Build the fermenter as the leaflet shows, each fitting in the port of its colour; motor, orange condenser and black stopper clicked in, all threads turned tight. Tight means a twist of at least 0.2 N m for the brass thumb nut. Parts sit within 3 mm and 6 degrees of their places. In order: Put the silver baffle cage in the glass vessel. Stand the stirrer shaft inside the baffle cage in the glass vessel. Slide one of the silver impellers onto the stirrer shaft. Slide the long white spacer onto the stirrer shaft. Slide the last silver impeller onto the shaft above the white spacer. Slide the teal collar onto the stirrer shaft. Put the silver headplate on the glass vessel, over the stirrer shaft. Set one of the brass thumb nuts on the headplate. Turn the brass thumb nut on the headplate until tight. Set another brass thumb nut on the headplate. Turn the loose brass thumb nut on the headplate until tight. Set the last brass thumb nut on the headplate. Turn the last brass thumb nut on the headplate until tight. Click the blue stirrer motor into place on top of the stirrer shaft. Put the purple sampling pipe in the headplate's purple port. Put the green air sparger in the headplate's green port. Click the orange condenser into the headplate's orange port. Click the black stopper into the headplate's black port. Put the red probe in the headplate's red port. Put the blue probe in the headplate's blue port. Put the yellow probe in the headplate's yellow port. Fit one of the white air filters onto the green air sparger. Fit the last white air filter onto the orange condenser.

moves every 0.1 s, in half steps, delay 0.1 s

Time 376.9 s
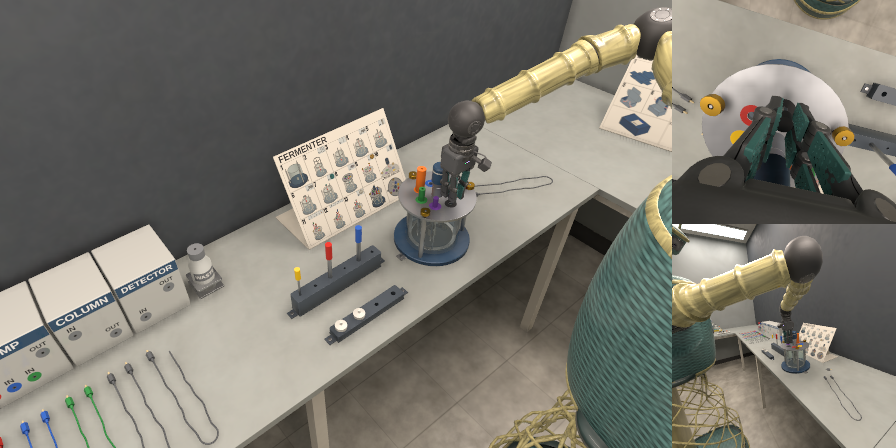C543 R573726522498600503419500441015e684631547

R502514498
hold
hold
R500508498
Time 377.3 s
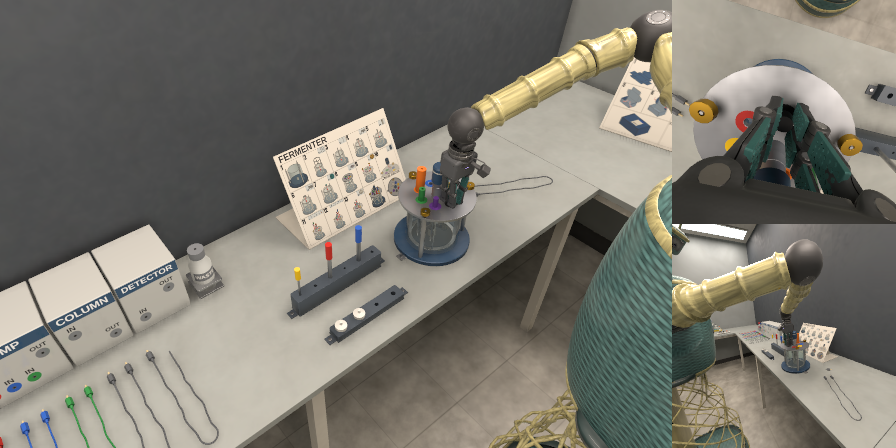C543 R573729522498600503419500441015e683632547

R500516498
R500520498
R500526498e497518505
hold
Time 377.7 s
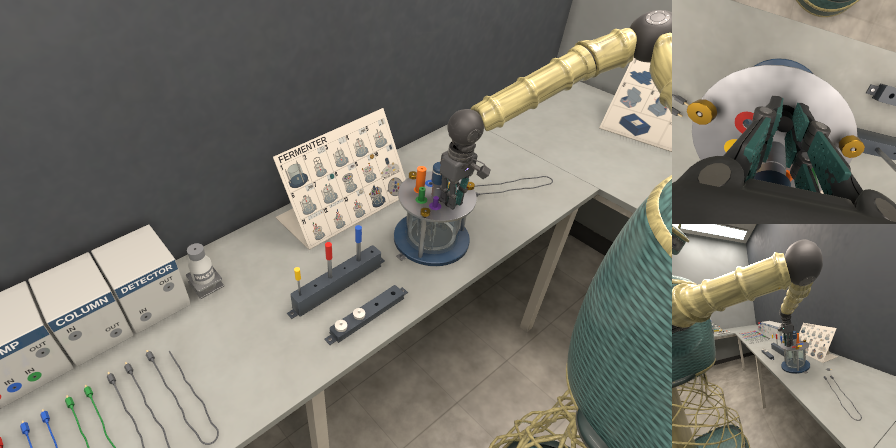C543 R573730522498600504419500442015e683632547

hold
hold
R502514498
R500500498
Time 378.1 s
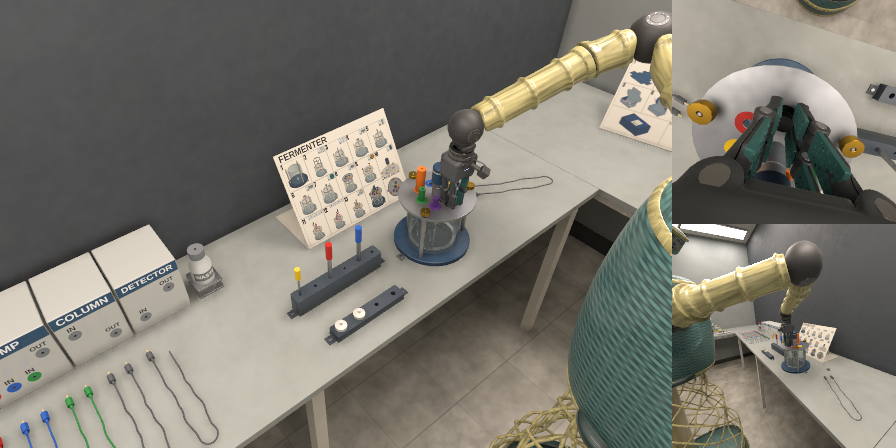C543 R573730522498600504419500442015e683633548

R500496498
R500494498
hold
hold
R500494498500500500511
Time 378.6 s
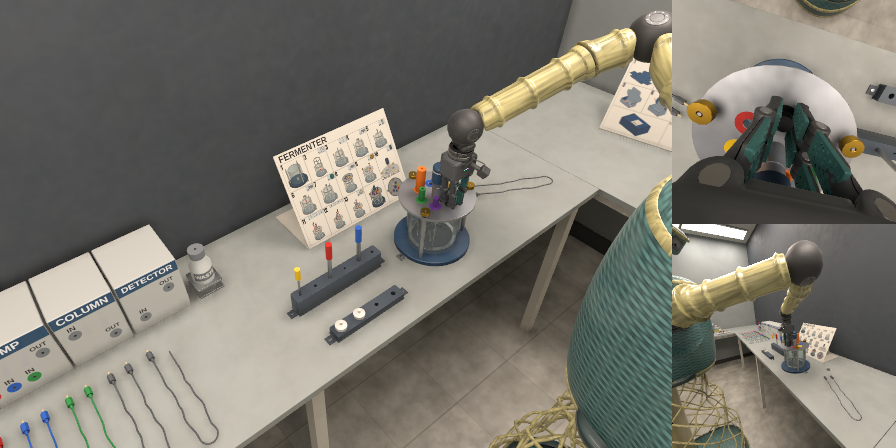C543 R573730522498600503419500441015e683632547

hold
hold
hold
R500488500
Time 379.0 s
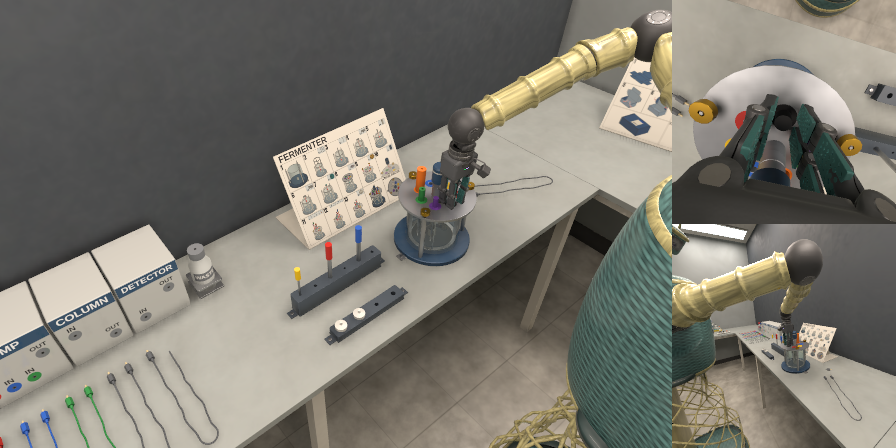C543 R573729521498600503419500441026e683632547

R500464500e512488497
R500440498e515478495
R500426498e512468491
R500418500e516464490
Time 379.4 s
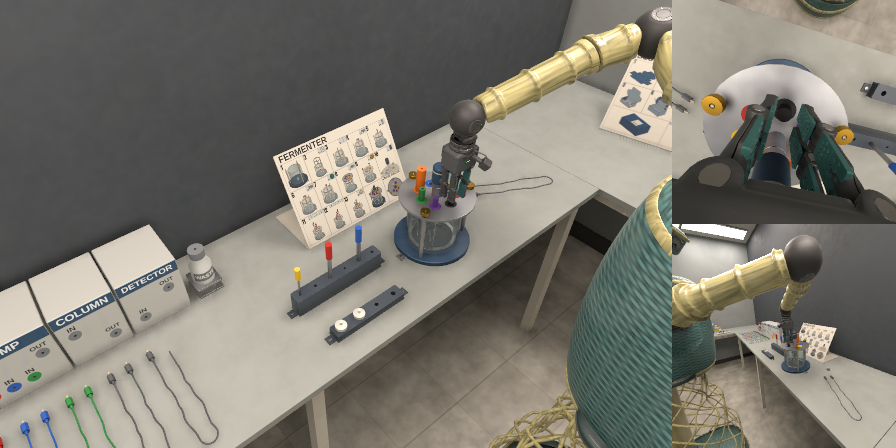C543 R573722522498600503419500441026e685629547

R500418500e516464488
R482428492500496500508e494466489
R454444477500490498500e457472491
R427470465500486498500e422482490
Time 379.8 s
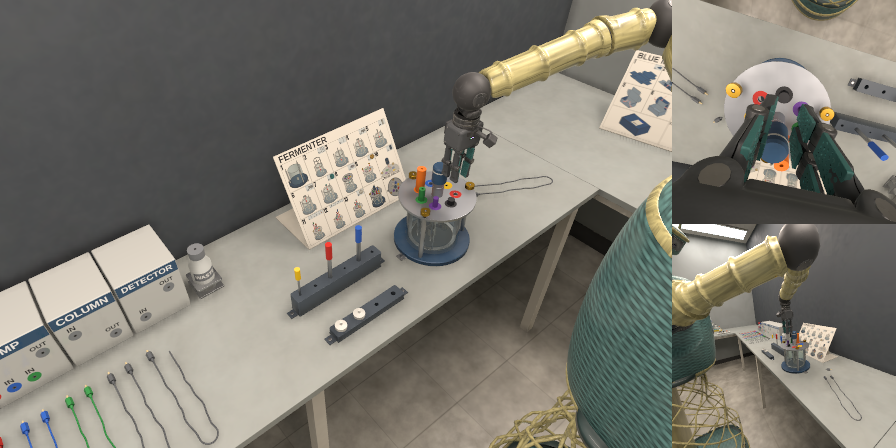C543 R572705521497600503420500441028e687621544

R409500457498482498500e404496490
R406516453498480498500e395508490
R406520453500480500500e395512486
R406524453500480500500e396514482
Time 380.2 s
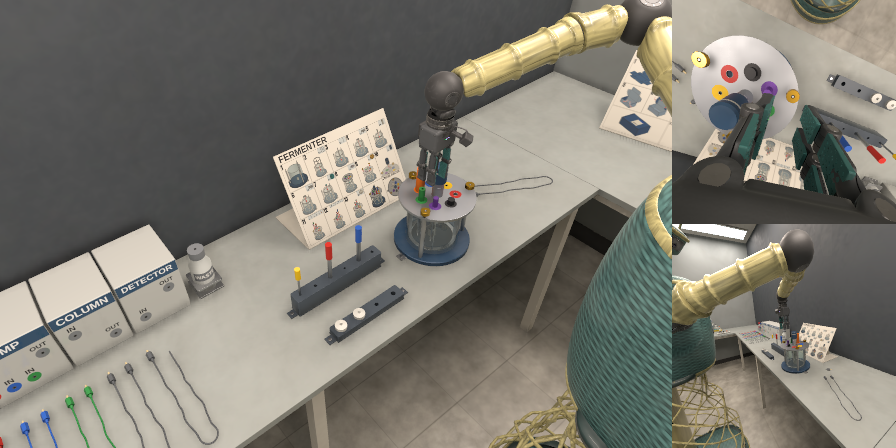C543 R553702513499600502428500431034e667620542

R403524452500480500500e397518478
R403524452498480502500e400520475
R404524454498478502500e404522472
R406522455500478500500e402524466
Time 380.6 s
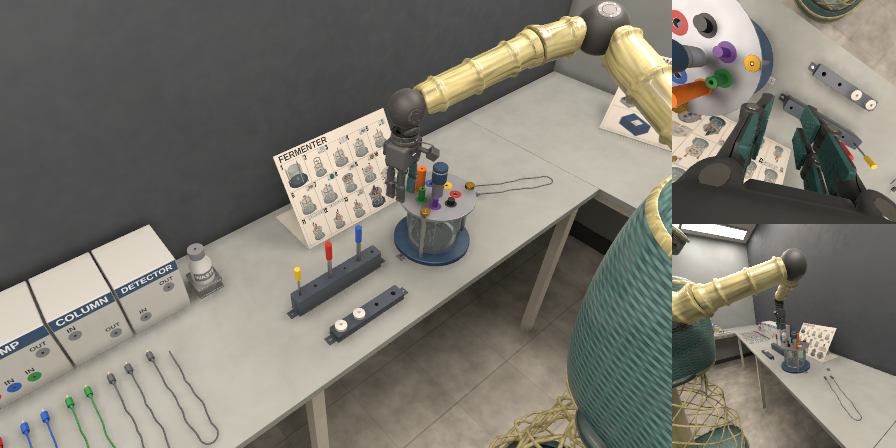C543 R532707503499600501439500420034e644623538

R406524453500480500500e404528462
R403524452500480502500e407530459
R404524454500480502500e410530454
R409522457500480500500e414532451
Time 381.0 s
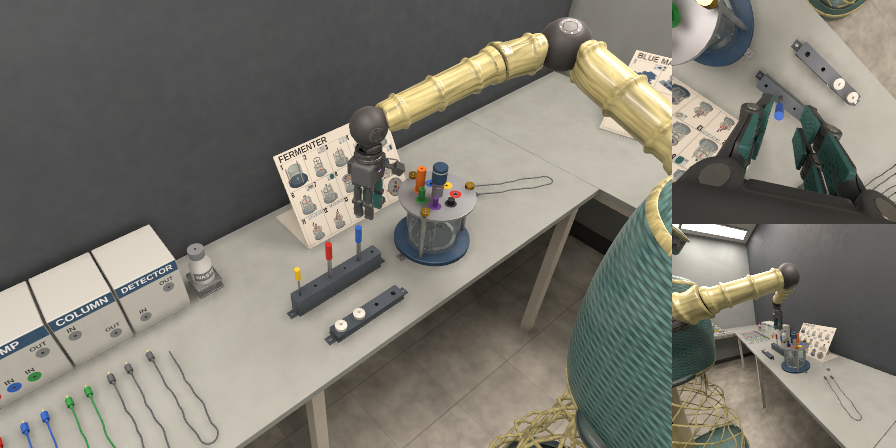C543 R511712493500600500453500412034e622629530

R415522457500482500500e419532450
R427518465500484502500e435528457
R445514475500488502500
R468506486500494502500
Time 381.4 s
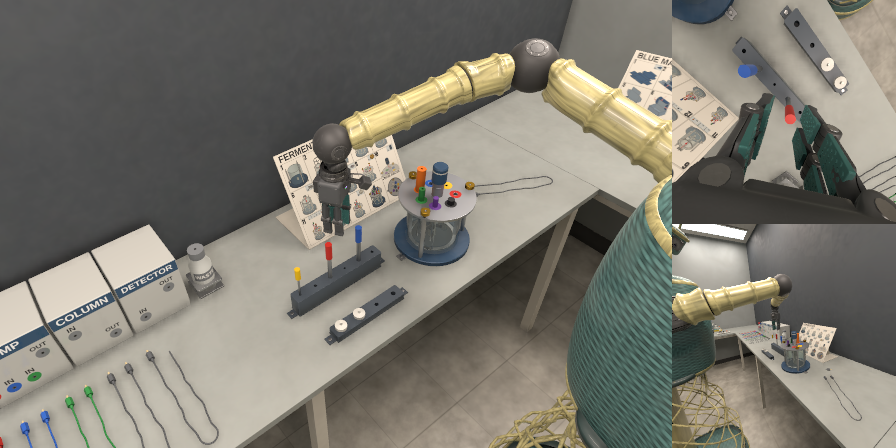C543 R492717484501600500466500406034e604636519

R489504494500498502500
hold
R500500502
hold
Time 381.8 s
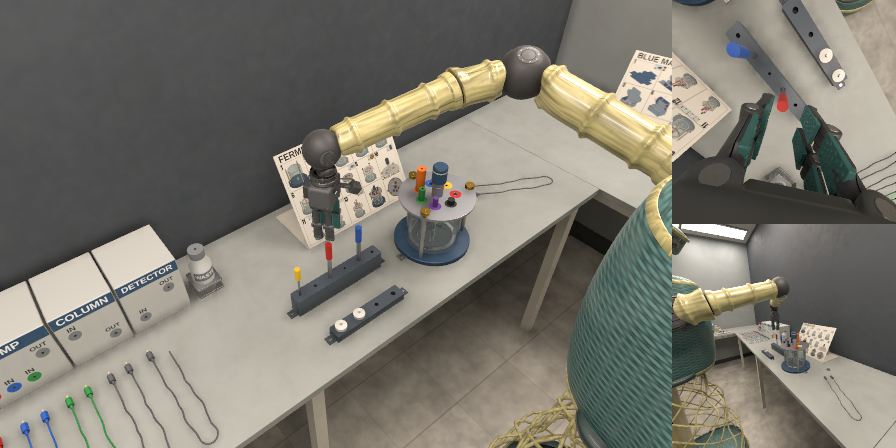C543 R488718482500600500469500405034e600637516

hold
R500518500
R500536502
R500550502e495532503
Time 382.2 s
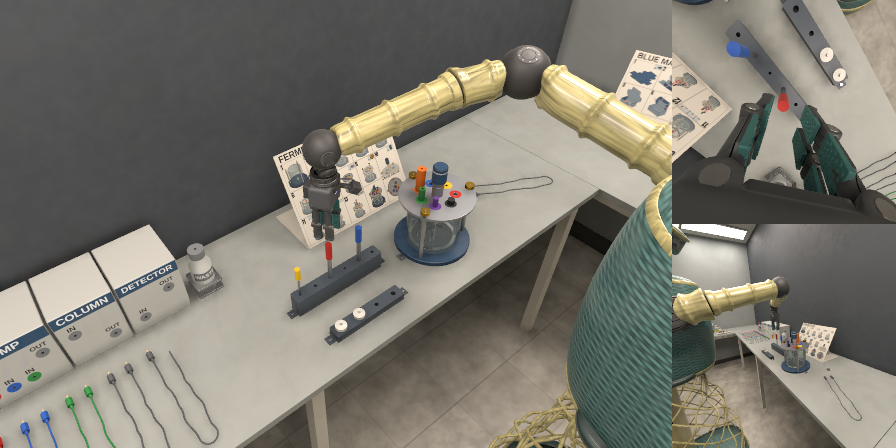C543 R488719482500600500469500405034e600638516

R498554502
R498556500
R500548500
R502528500
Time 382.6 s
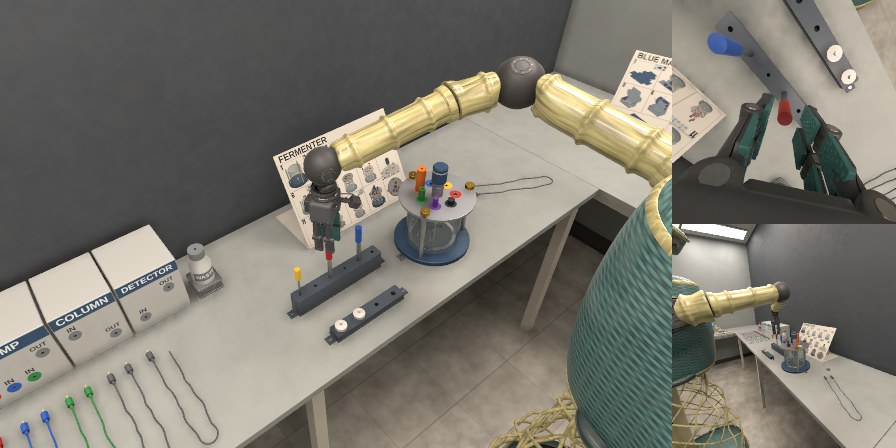C543 R488731483500600500469500405034e599644516

hold
hold
R500500498500500500465
Re503510503
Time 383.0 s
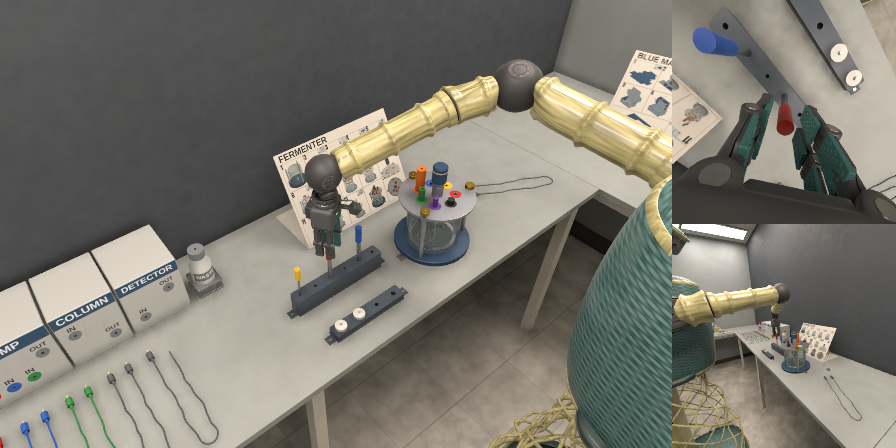C543 R488735483500600500469500405034e598645516

R500500500
hold
hold
hold
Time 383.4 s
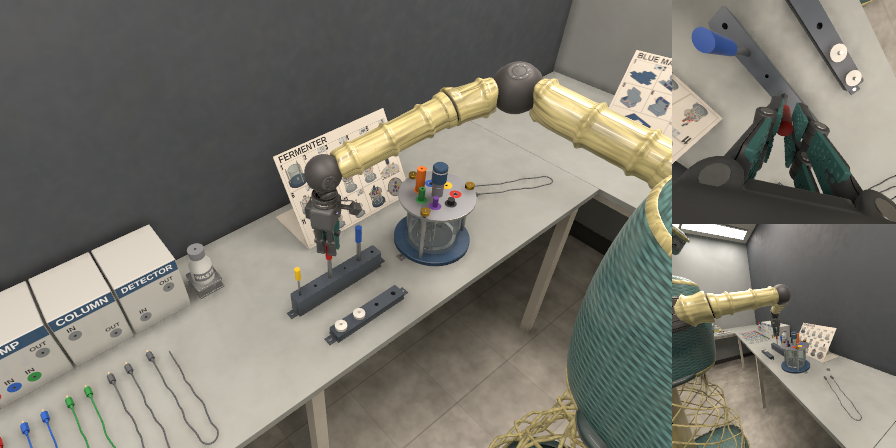C543 R488735483500600500469500405014e598647517

R500476500
R500450500
R500430500e508464500
R502420500e510460500
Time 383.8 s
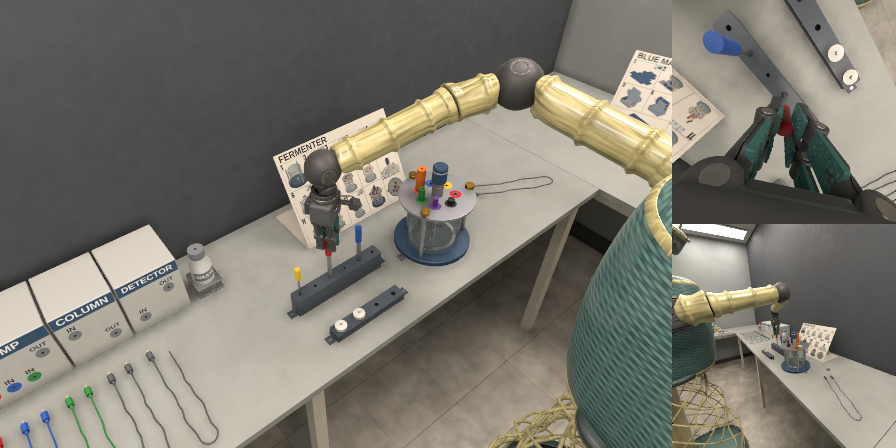C543 R488730483500600500469500405013e599643517

R510410506500498500500e519450504
R523404511e531446512
R536402517500496500500e541448520
R546404523500496500500e550448524
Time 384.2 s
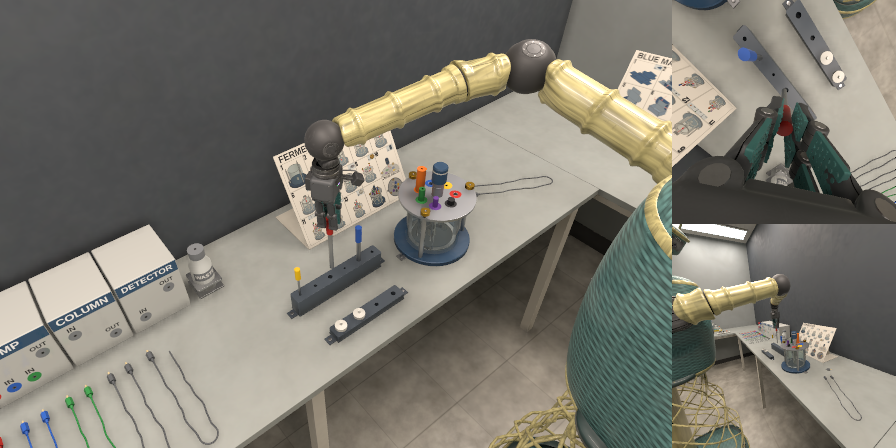C543 R490710484500600500469500405013e604633518

R555410527498496498500e559452528
R565418533500494498500e568456532
R578434538500492498500e578464538
R587450542500492498500e587472542
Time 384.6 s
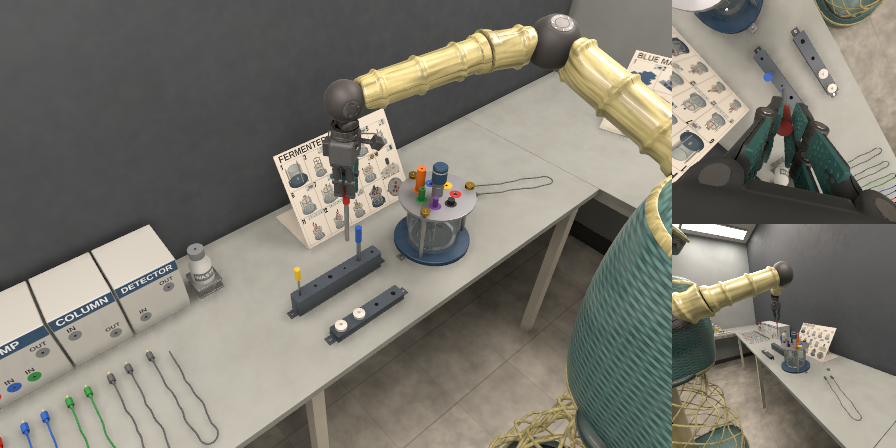C543 R502691490499600500473500404013e617622524

R594470547500492498500e594484545
R599484550500492498500e596492545
R599488550500490498500e599496542
R601490550500490498500e600498537
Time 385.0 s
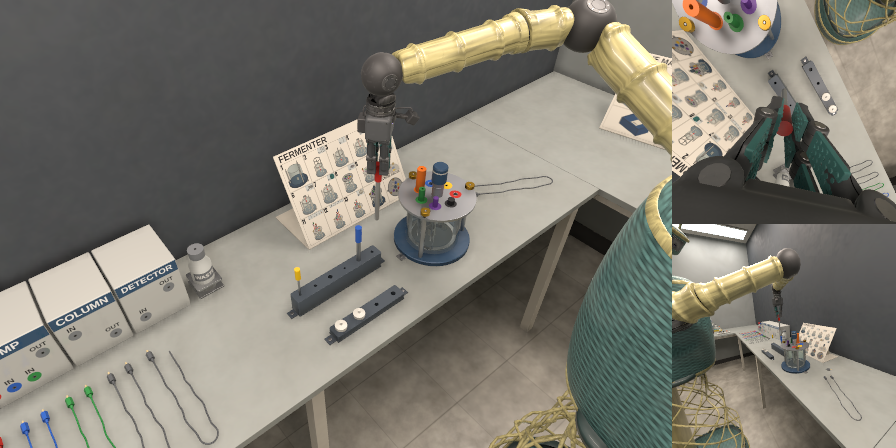C543 R523683499499600500479500402013e638618533

R601490550500492498500e604502535
R599490550500492498500e605504530
R599492550500490498500e604506524
R601494550500490498500e605510520
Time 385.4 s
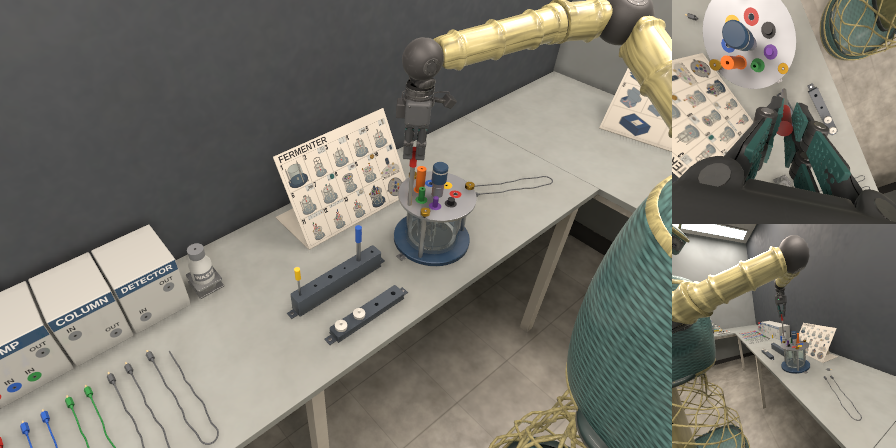C543 R545680510499600500486500401013e661618540

R601500550500492498500e606514518
R599506548500492498500e603518514
R592516545500492498500e596522510
R583524541500492498500e590526507
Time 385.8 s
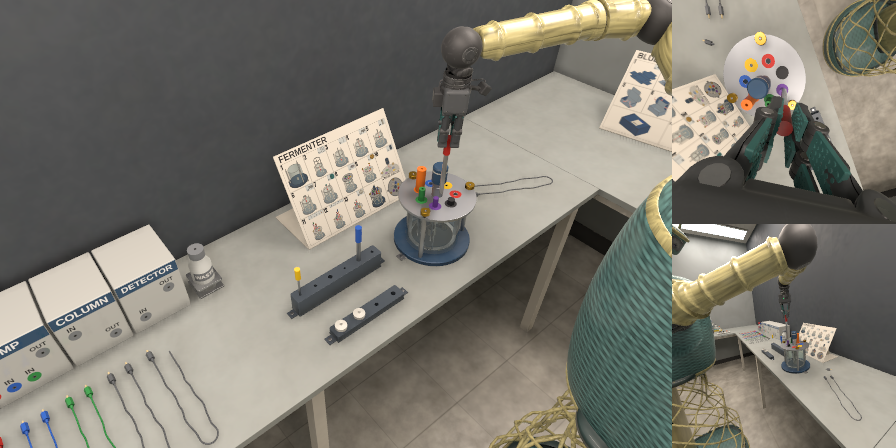C543 R567680520499600500493500400013e684620544

R564524531500494498500e568524503
R544518521500496498500e548516502
R521510510
R504502501
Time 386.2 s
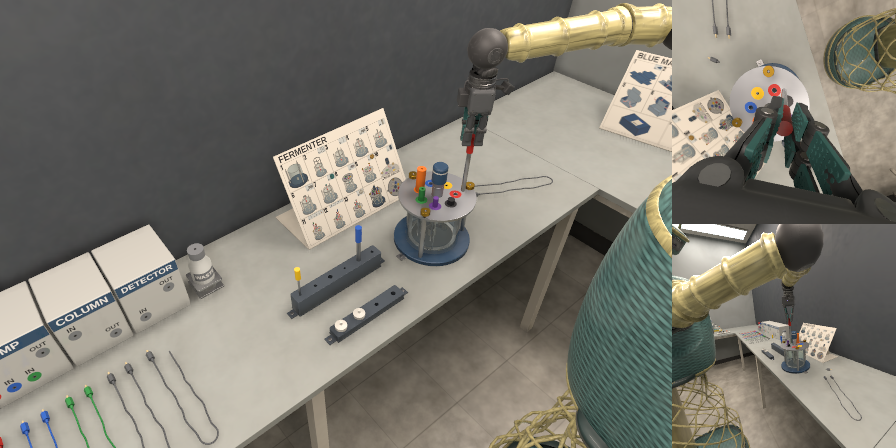C543 R582685527500600500497500400013e700625545

hold
hold
R488508511
R478516521
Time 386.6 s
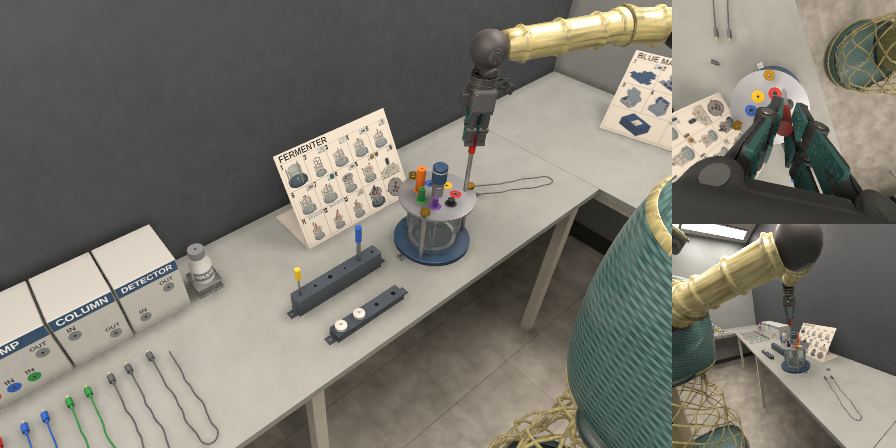C543 R583685527500600500498500400013e701625545

R477522524
R480524519500500502500
R490522508e493518506
R498520500
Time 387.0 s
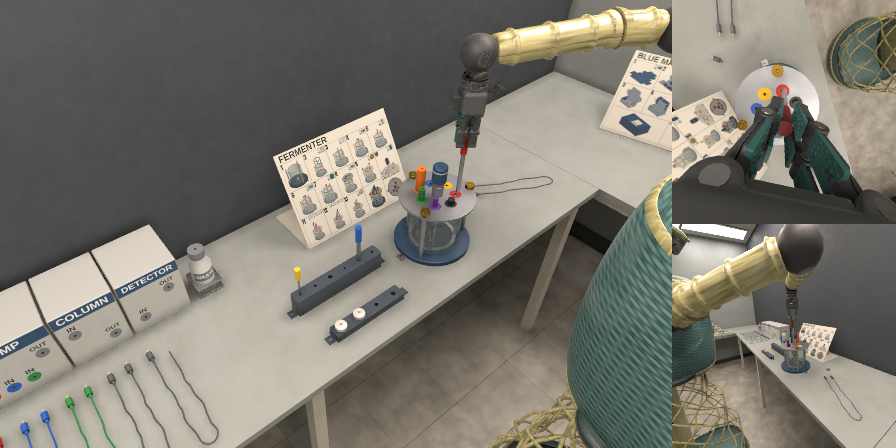C543 R578690532500600499498499400013e697627545

R500520498
R500522498
R500530498
R500542500
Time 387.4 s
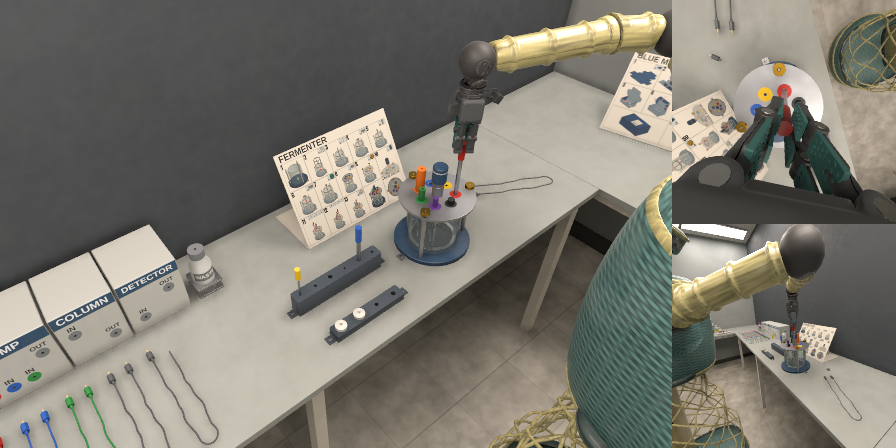C543 R578694532500600500497500400013e697630546

R500560500e495530507
R500574500e496540509
R500580498e492538508
R500578498e493534508
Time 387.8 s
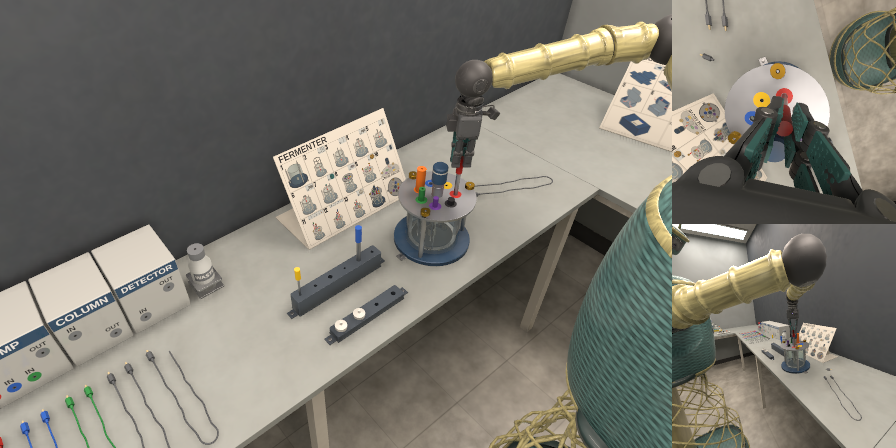C543 R578707532500600500497500400013e696635548

R500564498e493528506
R500546500e495518503
R500530500e498514502
R500520500500500500511
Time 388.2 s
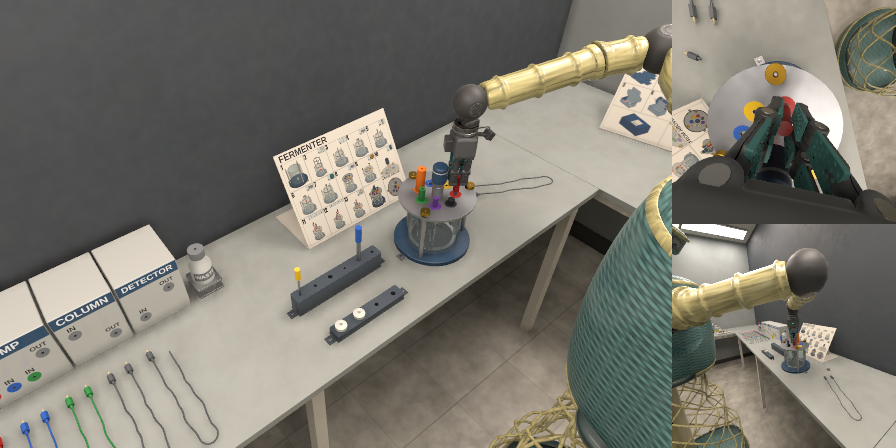C543 R578722532500600500497500400013e694641549

R500510500
hold
hold
hold
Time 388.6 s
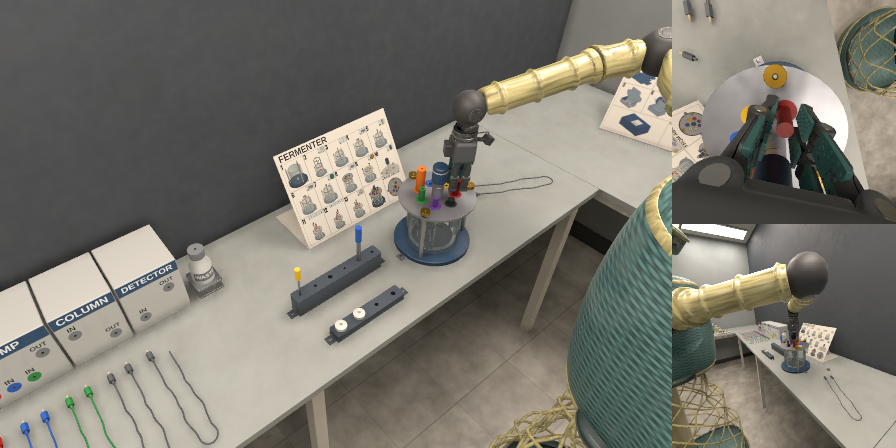C543 R578725532500600499497499400025e694643549

hold
hold
hold
hold
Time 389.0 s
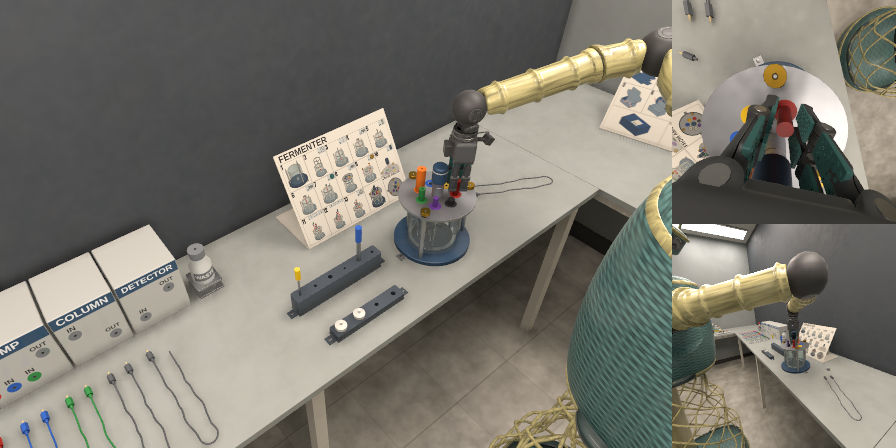C543 R578725532500600500497500400025e694643549

hold
R500482498
R500462498
R500444498e507478496
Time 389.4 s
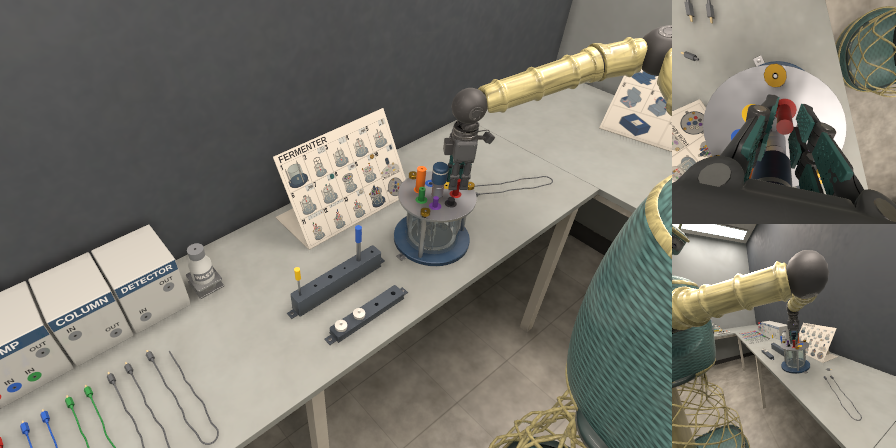C543 R578722532500600500497500400024e694642549

R500436498e509478496
R498434500e507472494
R494434499500500500509e501470494
R472440486500504500500e472470494
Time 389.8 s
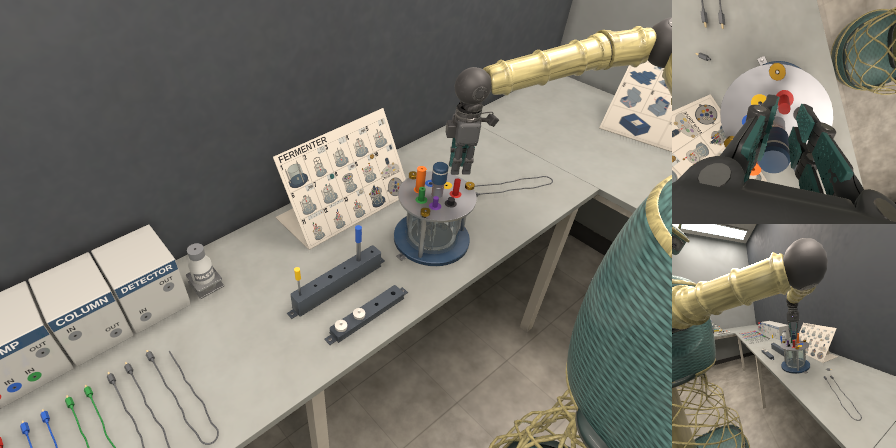C543 R578708532499600500497500400024e696637548

R444452469500508498500e439470495
R421476458500510498500e417478496
R408500453502512500500e403490495
R408514453502514500500e398496492
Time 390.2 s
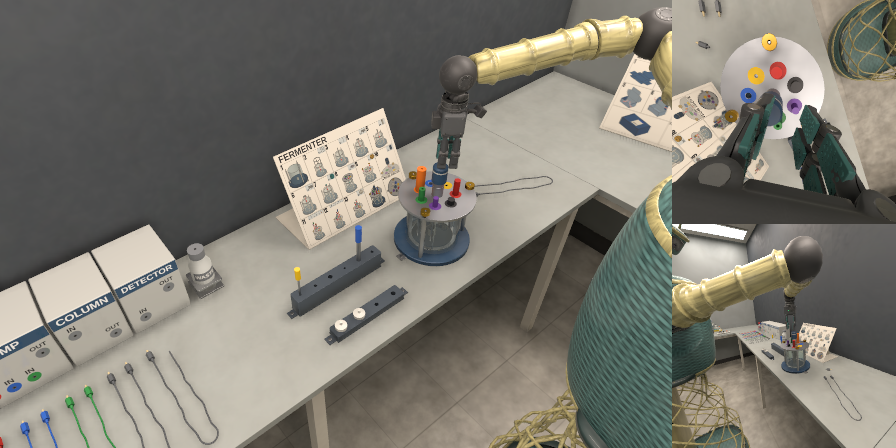C543 R564700526500600499491499400033e684630547

R410520452500514500500e399498487
R409524450500514502500e400500483
R409528450500514502500e402508481
R410532452500514502500e403514478
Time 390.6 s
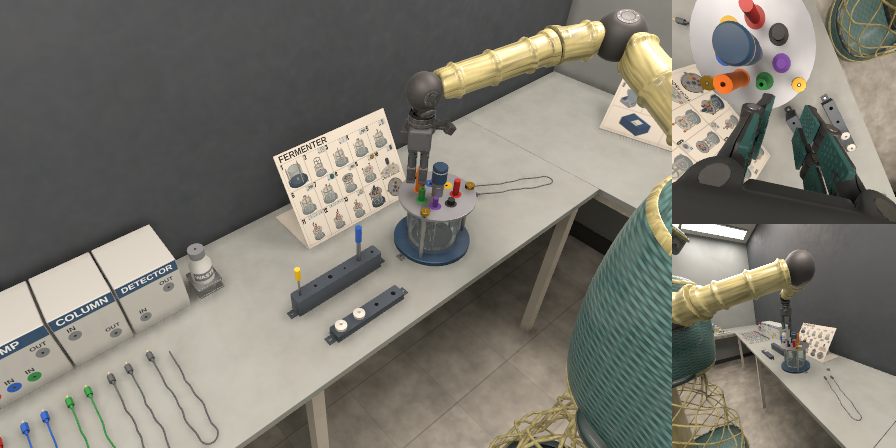C543 R544704515500600500480500402033e661630544

R410534454500514502500e407516475
R412536454500514500500e403518470
R412534454500514500500e409516467
R417532457500512502500e415518465
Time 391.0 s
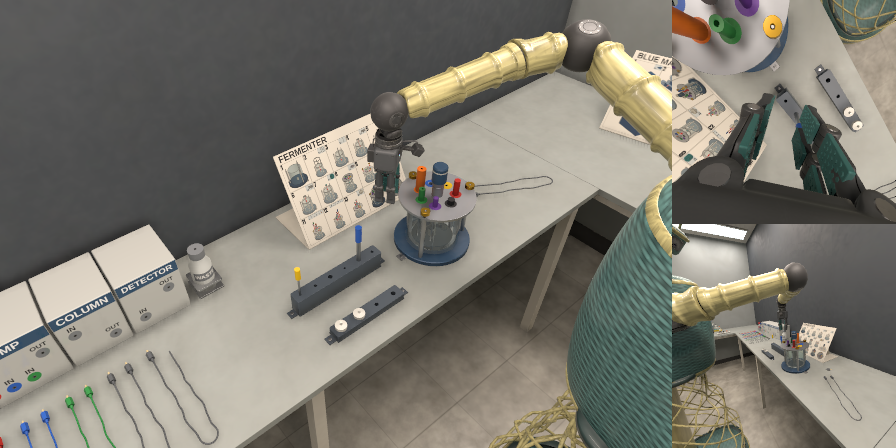C543 R524712506501600499470500405033e639633539

R426530461500510502500e425520467
R442524470500508502500e443520474
R461516480500506502500
R482508492500504502500
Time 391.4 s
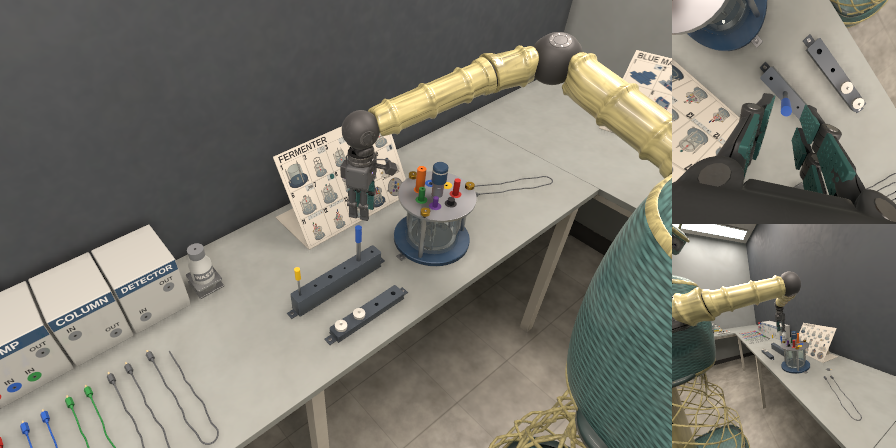C543 R509717498501600499463500407033e622637532

hold
R500498500
hold
R500504500
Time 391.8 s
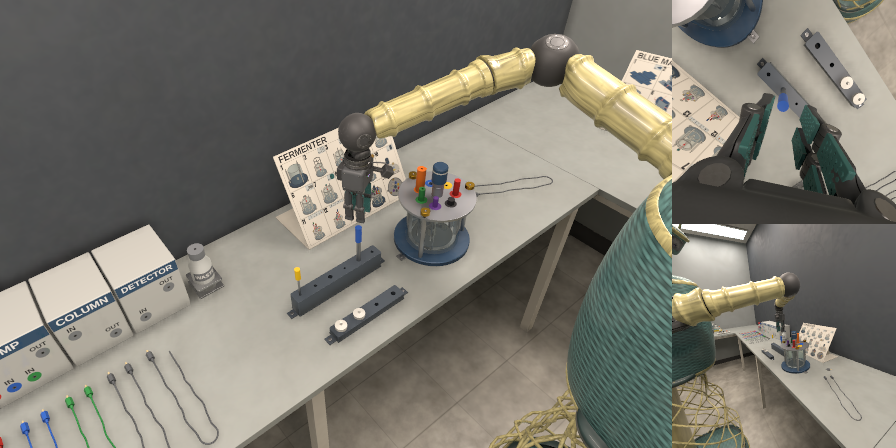C543 R508718497500600500462500407033e620638531

R500518500
R500534502
R498548502e497526503
R500554502e495532503
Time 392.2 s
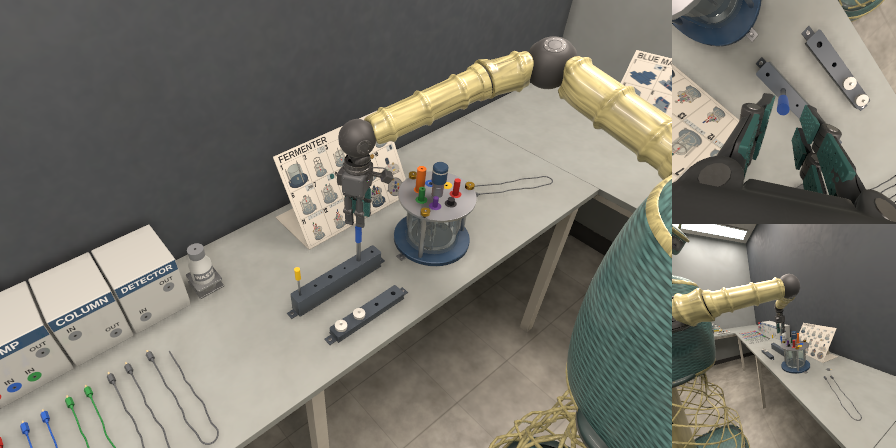C543 R508723498500600500462500407033e620639531

R500550500e497528503
R500538500e496520501
R502520498e498510500
Re502504502
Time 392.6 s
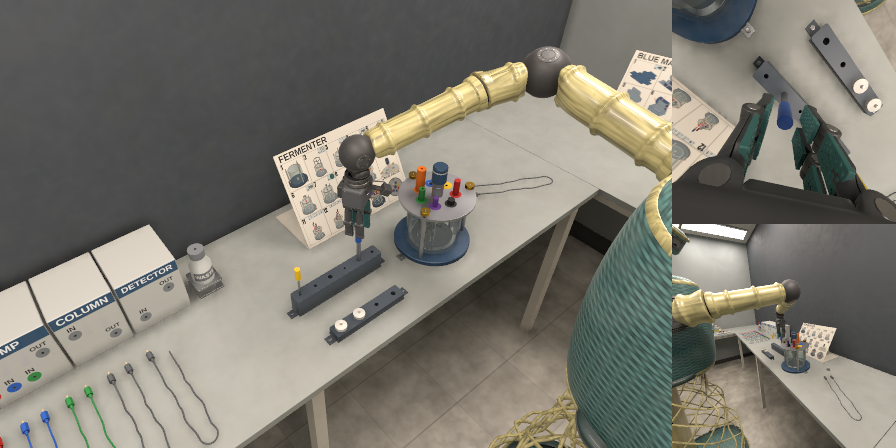C543 R508733498500600500462500407034e618645531

hold
R500500500502500500466
hold
hold
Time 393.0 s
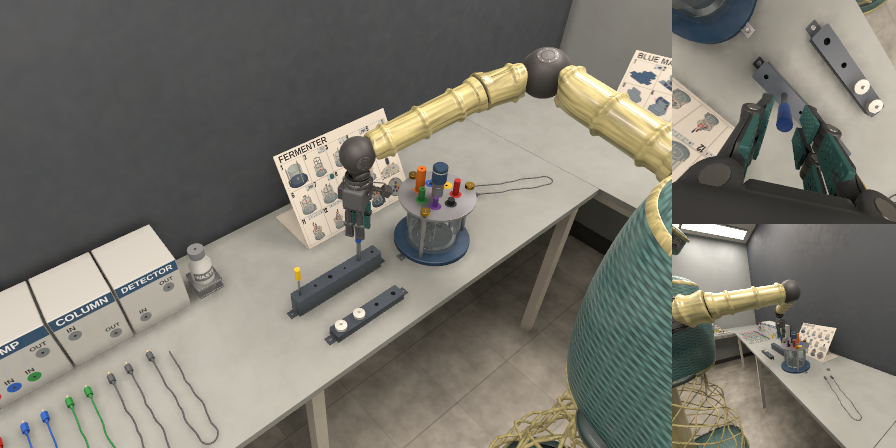C543 R508733498500600500462500407029e618645531

hold
hold
hold
R500476500
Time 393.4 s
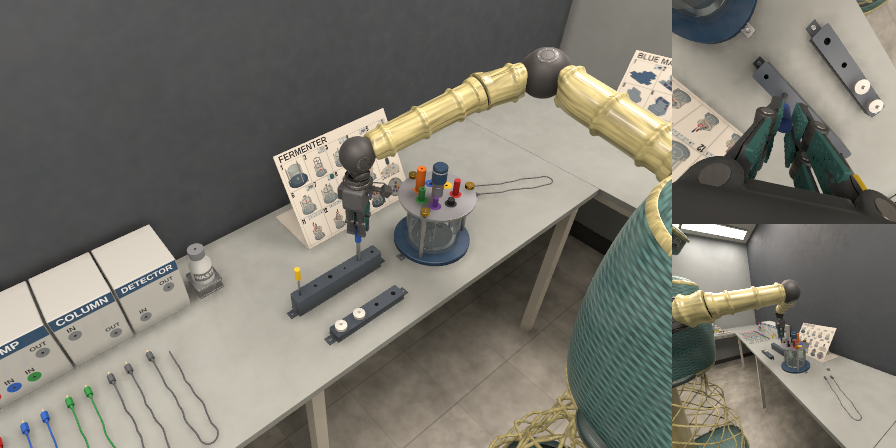C543 R508733498500600500462500407013e618645531

R500450500e508474500
R500430498e510468500
R502420502e515462501
R514412515500506500500e526454505
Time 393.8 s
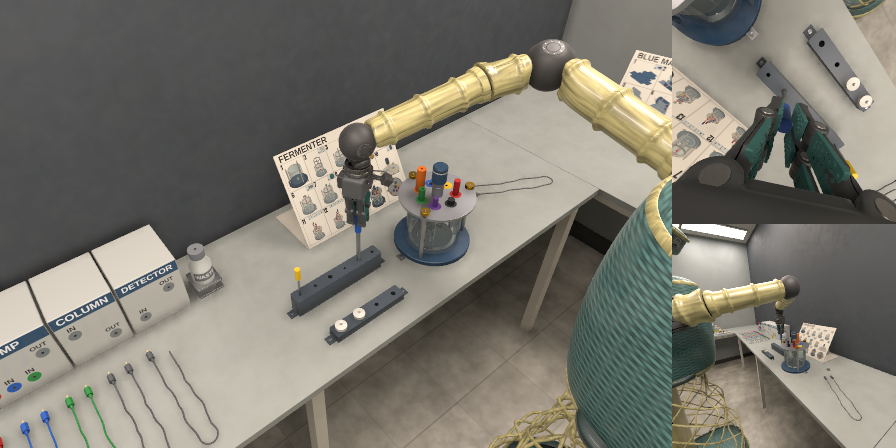C543 R508722498500600500462500407013e619641531

R525410529498512500500e541450511
R540414542500518500500e553454517
R552418552500522500500e564456521
R558424557500524498500e570458520
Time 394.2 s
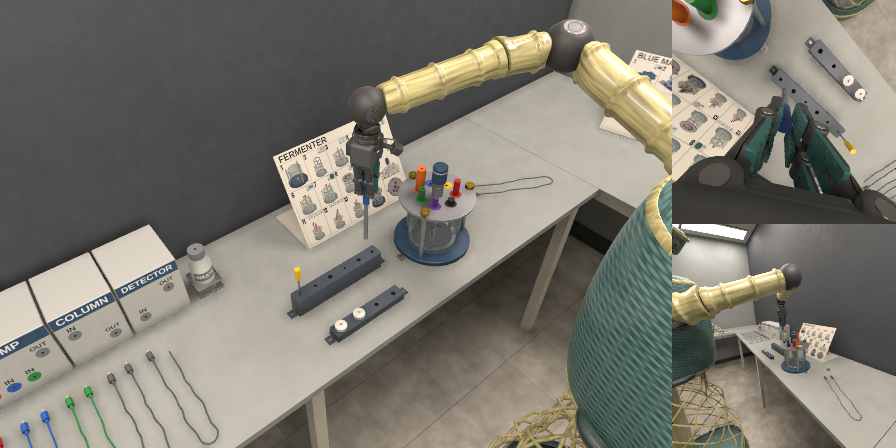C543 R515703505499600500453500412013e628630533

R558424561500526498500e569462518
R556426561500526500500e569464516
R558426561500526500500e569464514
R558426561500526498500e566466510
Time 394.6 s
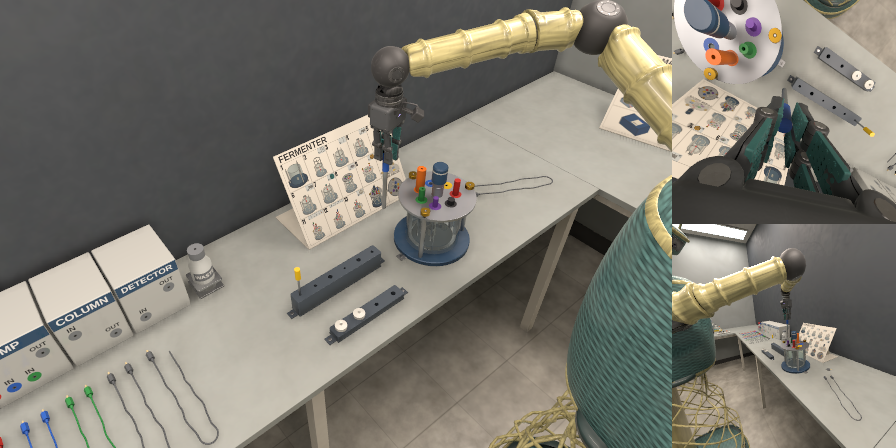C543 R528686518499600500436500423013e644622537

R558426561500526498500e565468506
R561432562500526498500e567472506
R564438566500528500500e567474506
R567450571502530500500e567480506
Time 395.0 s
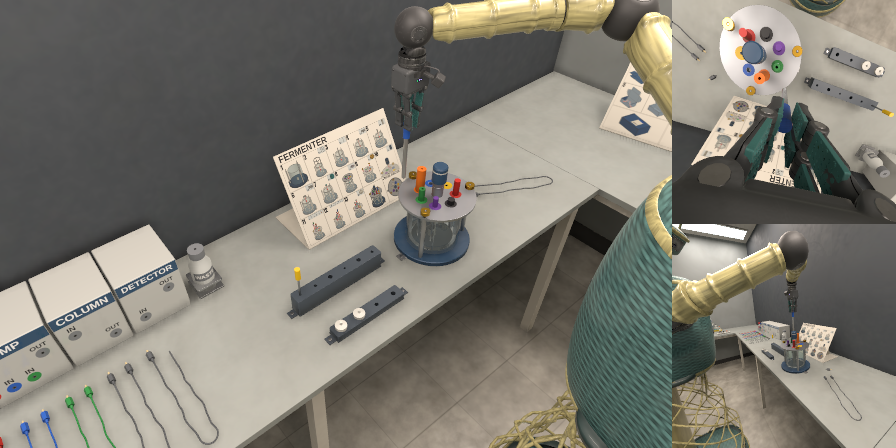C543 R542671532500600500422499437013e659615539

R571468572502530498500e569492507
R566500569500528498500e566506510
R556536559500526500500e556518514
R532564534e532526514
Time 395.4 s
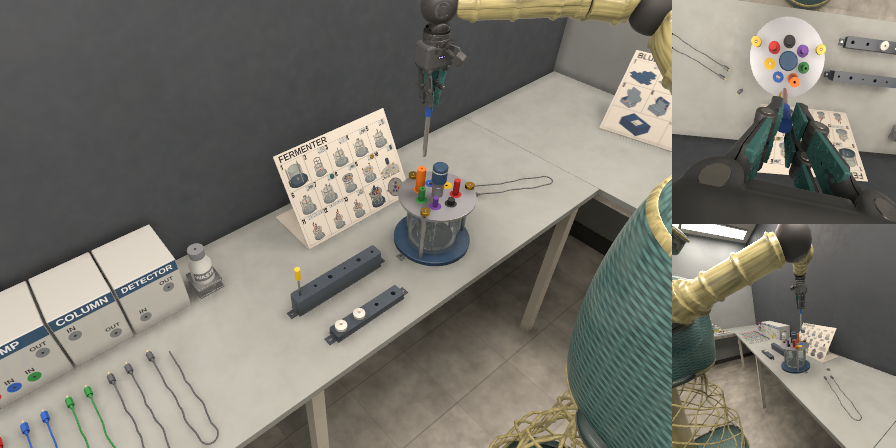C543 R557667547500600500410500456013e675613541

R508576510500504500500e509530512
R498566498e500528510
R497544497e499518506
R501520496e498508502
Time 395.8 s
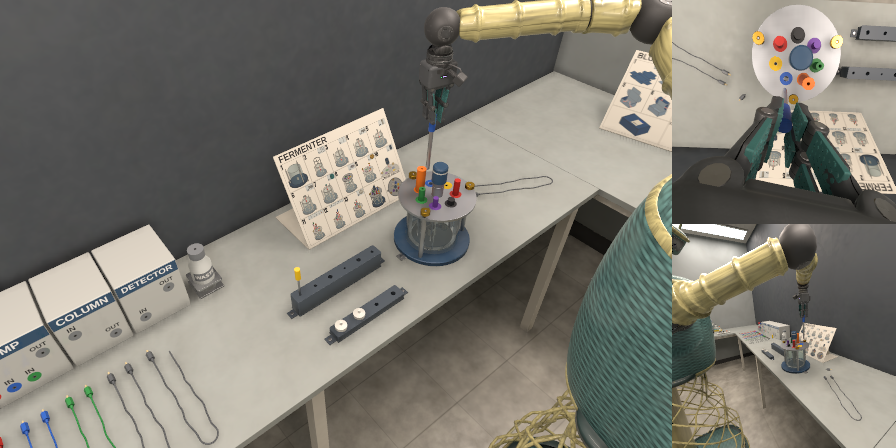C543 R559682550500600500408500460013e679619543

R502504498e500500500
hold
hold
hold
